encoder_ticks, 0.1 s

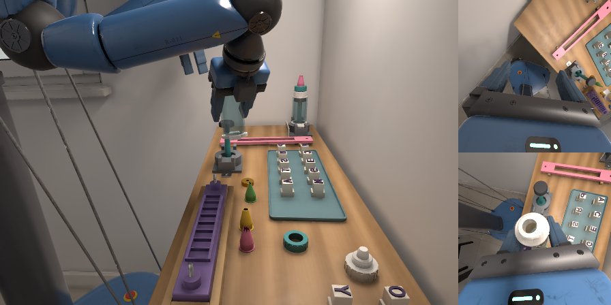R joints 21 -7 108 37 -110 81, 374 -194 169, 2 60 -80, 100 -3 0, 50. L joints -6 -8 126 3 -107 -162, 402 171 218, 18 -6 -98, 18 -98 10, 94. Torso joints 845. Base. Camera 170 -747 312, 31 88 -37, 93 -35 -5
2292,1965,3276,2474,795,2965,50,1978,1953,3477,2079,835,206,94,845,0,0,2048

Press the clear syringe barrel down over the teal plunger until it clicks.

2289,1945,3271,2557,850,3030,37,1978,1953,3477,2079,835,206,94,845,0,0,2048
